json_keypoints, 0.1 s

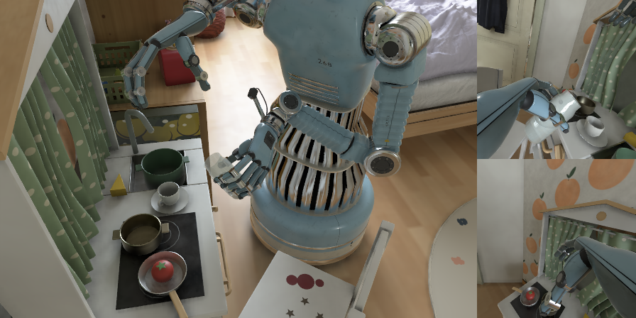R 567 -95 615, 22 46 -86, 95 -31 8, 108, tips 16 23 126, 25 155 127, 7 155 127, -11 156 122, -28 156 103. L 467 -61 354, 50 -64 -58, -82 -57 -8, 51, tips 20 -58 130, 30 -125 130, 8 -125 128, -13 -124 125, -30 -145 105. Camera 984 345 961, -62 -44 -65, -58 82 0
{"right": {"points": [540.3, -150.5, 717.8, 506.4, -75.5, 609.5, 627.8, -114.6, 620.0], "thumb": [16.1, 22.8, 126.3], "index": [24.9, 155.2, 127.3], "middle": [6.5, 155.1, 127.3], "ring": [-11.4, 155.9, 122.4], "little": [-28.0, 155.9, 103.0]}, "left": {"points": [407.3, 16.1, 424.3, 438.3, -80.8, 351.3, 496.4, -40.4, 357.0], "thumb": [20.4, -57.9, 129.7], "index": [30.3, -125.5, 130.1], "middle": [7.7, -125.2, 127.6], "ring": [-12.7, -124.2, 125.2], "little": [-29.8, -145.0, 104.8]}}

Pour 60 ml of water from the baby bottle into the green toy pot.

{"right": {"points": [540.2, -150.6, 717.7, 506.3, -75.5, 609.4, 627.7, -114.7, 620.0], "middle": [6.6, 155.1, 127.3]}, "left": {"points": [415.5, -14.7, 434.5, 434.9, -107.8, 356.2, 484.7, -83.5, 359.3], "thumb": [20.8, -70.5, 129.0], "index": [29.7, -118.7, 130.1], "middle": [8.2, -119.0, 126.8], "ring": [-12.2, -117.7, 124.9], "little": [-29.7, -145.0, 104.7]}}
